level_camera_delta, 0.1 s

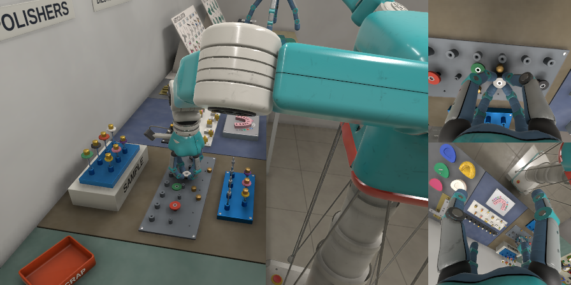R 175 159 884, 0 100 0, -26 0 -97, 126, tips 0 -73 123, 72 0 123, 0 72 123, -72 0 123. L -51 466 567, -1 100 0, -66 -1 75, 17, tips 0 15 123, 15 0 123, 0 -15 123, -15 0 124. Camera 1341, 2 55 84, 100 -4 0

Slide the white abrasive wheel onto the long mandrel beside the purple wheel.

R500500500500500500500 L500493500500500500485t500497499i495500498m500504498r507500497
